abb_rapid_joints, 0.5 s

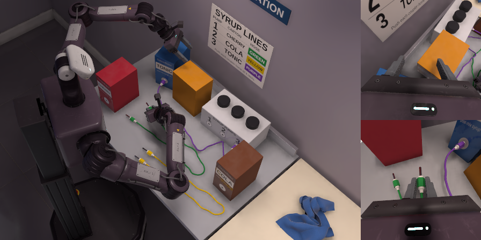R joints 58 27 -77 103 -48 0 -126, 388 143 73, -10 78 -61, 99 14 1, 19. L joints 108 68 -97 100 -54 10 -90, 615 259 251, 55 -41 -72, -60 -80 -1, 78. Torso joints 698. Base. Camera 20 -1035 1704, 24 53 -81, 93 -38 2
T_ROB_R: MoveAbsJ [58.2,27.3,-76.6,103.5,-48.1,-0.5,-126.4], vmax, fine, tool0;
T_ROB_R: g_MoveTo 19.4;
T_ROB_L: MoveAbsJ [107.8,67.9,-97.4,99.6,-53.7,9.7,-89.5], vmax, fine, tool0;
T_ROB_L: g_MoveTo 77.8;
Set_torso [697.7];
Set_base [0.0,0.0,0.0];

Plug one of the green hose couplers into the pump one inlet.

T_ROB_R: MoveAbsJ [54.6,37.6,-71.7,112.3,-42.3,-12.8,-115.3], vmax, fine, tool0;
T_ROB_R: g_MoveTo 0.4;
T_ROB_L: MoveAbsJ [107.4,45.9,-98.8,84.8,-55.9,15.9,-92.5], vmax, fine, tool0;
Set_base [-0.1,0.0,0.0];
